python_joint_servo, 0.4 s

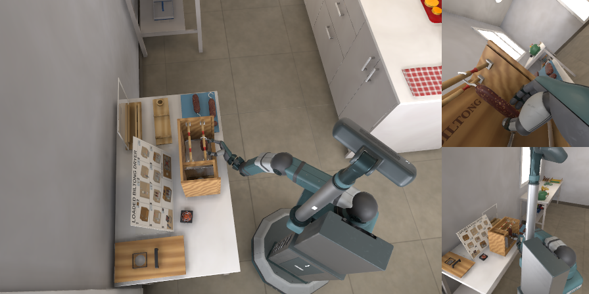R joints -85 93 67 -74 93, 85 724 874, -54 84 9, 84 54 0, 30, tips 15 24 124, 21 69 125, 4 70 125. Torso joints 736. Base. Camera -460 330 2426, 35 20 -92, 51 -86 1
arm.servo_j([-1.490, 1.627, 1.169, -1.296, 1.628])
arm.gripper.move(0.030)
arm.move_thumb(0.015, 0.024, 0.124)
arm.move_index(0.021, 0.069, 0.125)
arm.move_middle(0.004, 0.070, 0.125)
torso.move(0.736)
base.move(0.000, 0.000, 0.000)

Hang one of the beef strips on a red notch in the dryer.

arm.gripper.move(0.018)
arm.move_thumb(0.015, 0.030, 0.124)
arm.move_index(0.021, 0.061, 0.125)
arm.move_middle(0.004, 0.061, 0.125)
